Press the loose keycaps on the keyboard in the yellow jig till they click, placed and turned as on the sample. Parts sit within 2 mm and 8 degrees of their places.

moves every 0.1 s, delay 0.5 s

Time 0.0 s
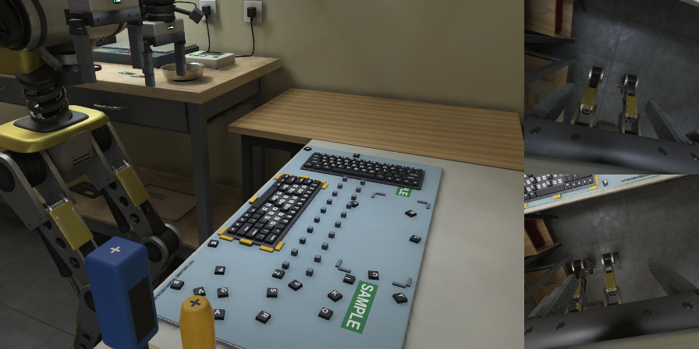C526 R435541435500600500459500409110e378497392 L442558499500600500459500409110e477491561

hold
B505500495
B518500484
B534499472
B543499465
R501501498 B542499465
B531499473
B515499487
R499499502 B503500503
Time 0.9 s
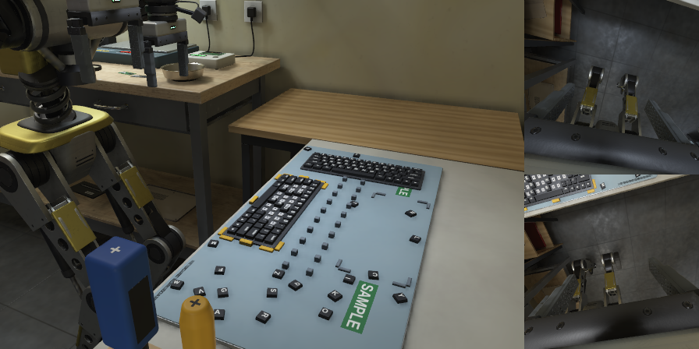C526 R437541430500600500455500411110e379497389 L448558493501600500455500411110e485491553

B500500515
B502500526
B506500536
B508500545
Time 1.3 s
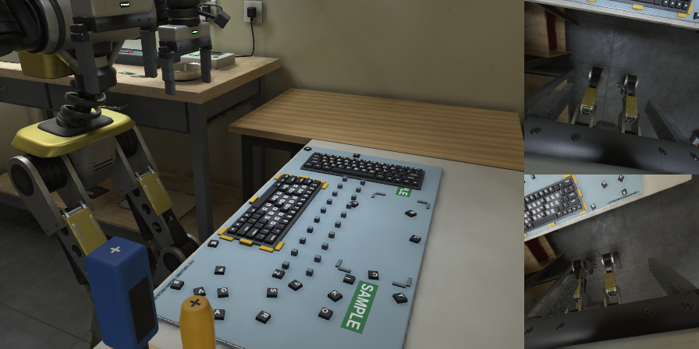C526 R443541418500600500448500415110e381497383 L459558480500600500448500415110e500491538

R501500501 L501500501 B510501553
B511501561
B512501568
B513501573
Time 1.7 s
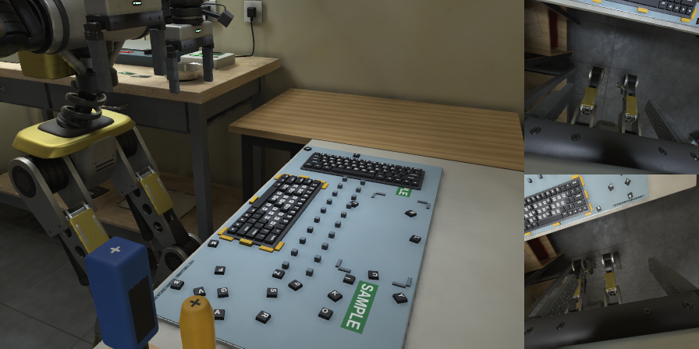C526 R450541422500600500454500411110e391497382 L461558485500600500454500411110e499491545

R500500500 B513501576
B513501578
B513501579
B513500578
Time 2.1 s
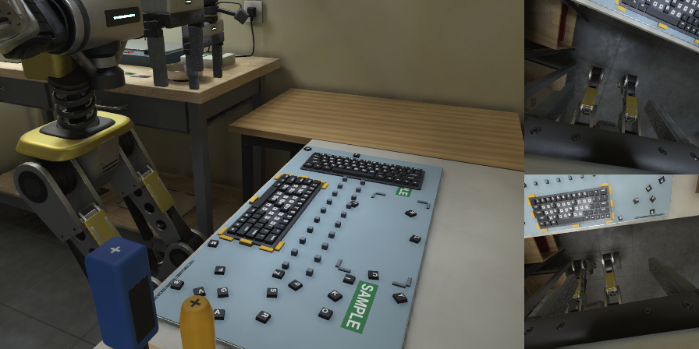C526 R471541434500600500474500404110e418497381 L469558497500600500474500404110e494491562

B513500575
B513501571
B512501565
B510501559
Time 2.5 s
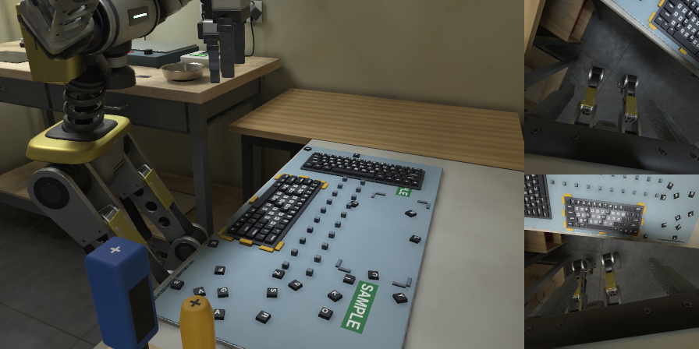C526 R492541452500600500497500400110e452497389 L474558513500600500497500400110e483491582

B508501551
B507500542
B505500532
R500500499 L500500499 B504500522
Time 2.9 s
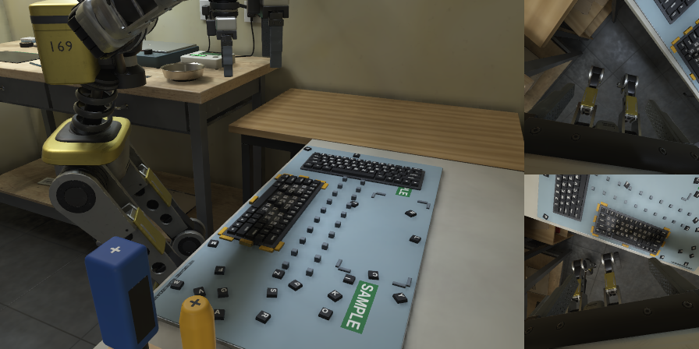C526 R506541472500600500518500402110e482497402 L476558528500600500518500402110e470491597

B502500511
R500500499
hold
hold
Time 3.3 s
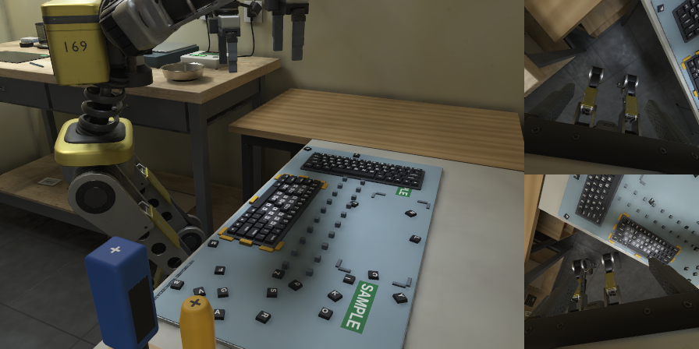C526 R512541483500600500529500404110e497497413 L476558536500600500529500404110e460491605

hold
R502502499500501500460 L499500502500499500500
R509511492500506500460 L495500514500493500500
R519523485500513500460 L491500529500486500500
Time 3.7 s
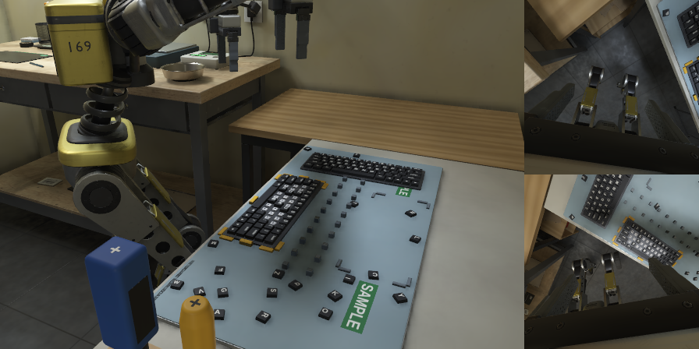C526 R512541485500600500531500405110e499497414 L475558537500600500531500405110e459491606

R528534479500519500460 L487500544500480500500
R534541474500523500466 L484500553500476500500e448509540
R537544471500525500500 L482500556500474500500e440513538
R537544470500525500500 L483500557500473500500e437521533
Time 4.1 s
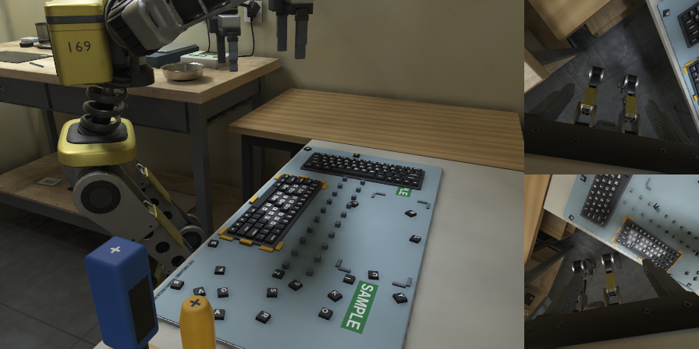C526 R515544482500600500525500403056e499498413 L474558541500600500538500407110e457492608

R537544470499525499500 L484500558500473501500e436526526
R538544470499526499500 L484500558501473501500e436529520
R538544470500526499500 L481500557501473500500e438533511
R539543470500525499500 L479500555501474500500e442535504
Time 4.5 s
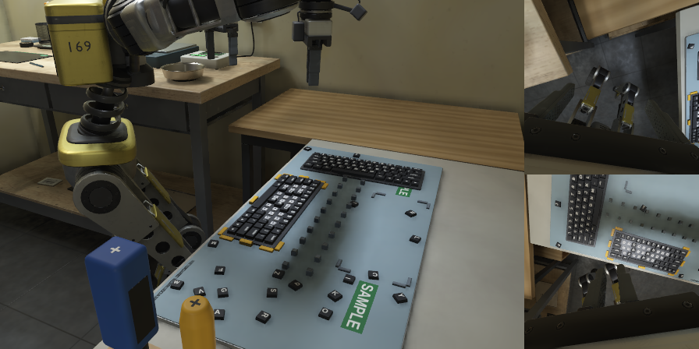C526 R528560472499600500495500400019e497507407 L468558561501600500565499424110e435496625

R539542470500525499500 L482500546501478501500e455529500
R540542471500525499500 L488500535501484501500
R541541470500525499500 L494500519501491501500
R540538470500524499500
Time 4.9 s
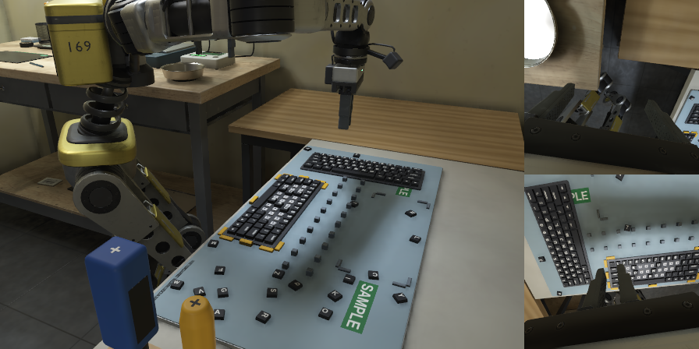C526 R544579459499600500457500409019e497514405 L461558586501600499590499456110e407509634

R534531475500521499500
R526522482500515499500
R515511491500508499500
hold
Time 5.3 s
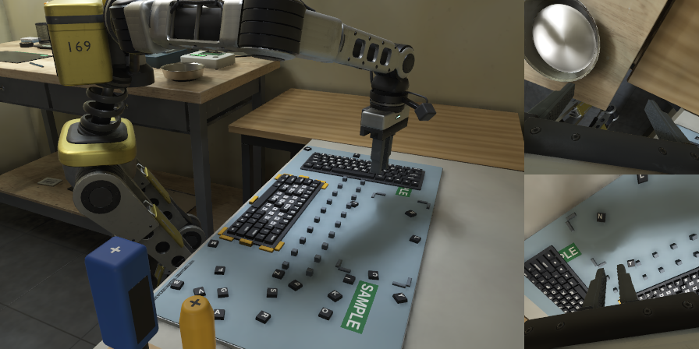C526 R561598445499600500427499432019e502521411 L455558601500600499598500479110e393519634

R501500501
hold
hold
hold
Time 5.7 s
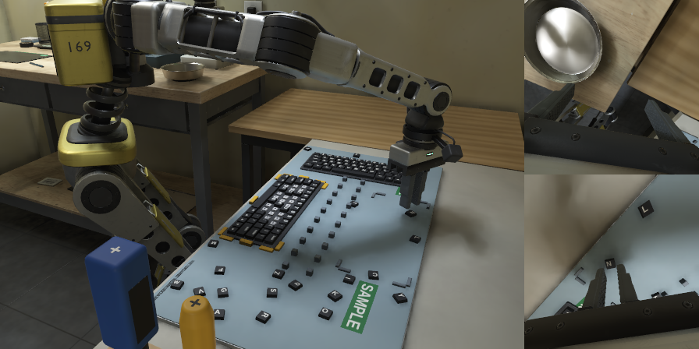C526 R572608437499600499413499451019e507528419 L455558601500600500598500480110e393519634

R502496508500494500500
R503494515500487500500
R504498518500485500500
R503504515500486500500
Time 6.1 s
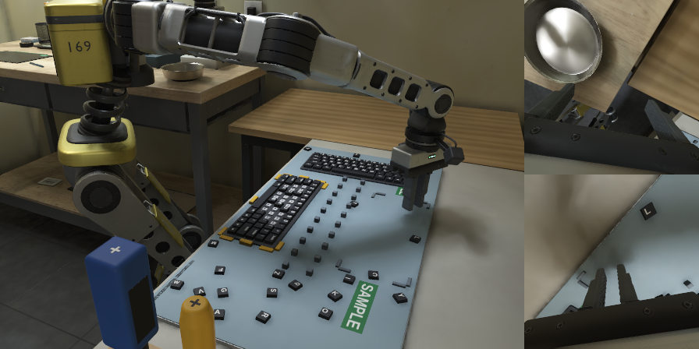C526 R572608437500600500413500450019e507528419 L455558601500600500598500479110e393519634

R501504509500491500500
hold
hold
hold
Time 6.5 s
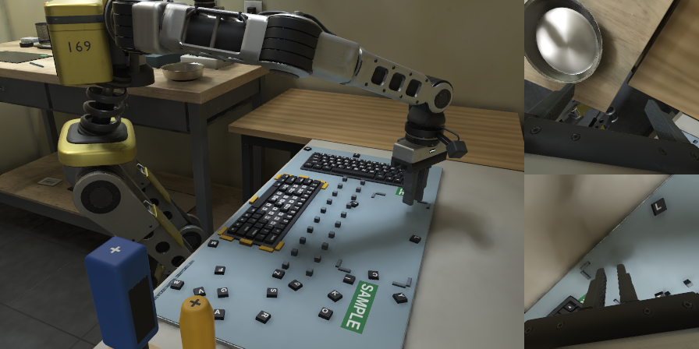C526 R573607442500600500421500438019e509527421 L455558601500600500598500479110e393519634

hold
hold
R502498508500498500500
R504497516500496500500
R505500520500495500500
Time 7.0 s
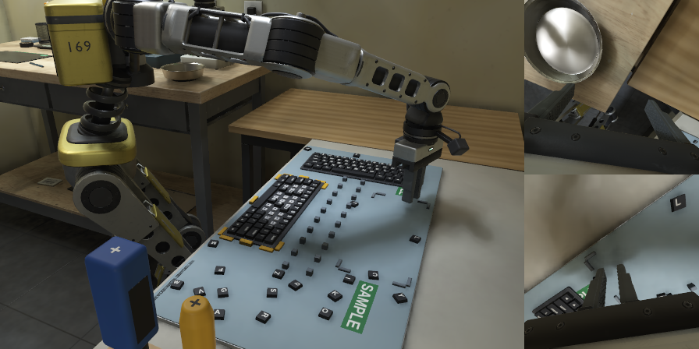C526 R574608444500600500427500432019e509528423 L455558601500600500598500479110e393519634

R504504518500496500500
R502504511500497500500
hold
hold
hold
